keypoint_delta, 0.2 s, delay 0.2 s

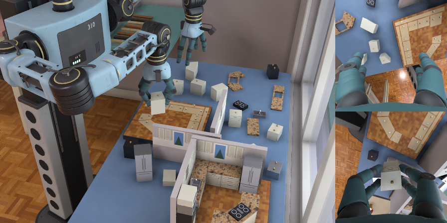R -36 667 990, 0 100 0, 99 0 14, 31, tips 19 -24 130, 19 23 130, -19 27 131, -19 -28 131. L 90 667 1291, 0 100 0, -54 0 -84, 112, tips 19 66 131, 19 -66 131, -19 -66 131, -19 66 131. Base. Camera 894, 0 59 81, 100 0 0

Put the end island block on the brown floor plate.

R509558559516500518484500485t500507498i500487496m500482495r500517495 L499500500
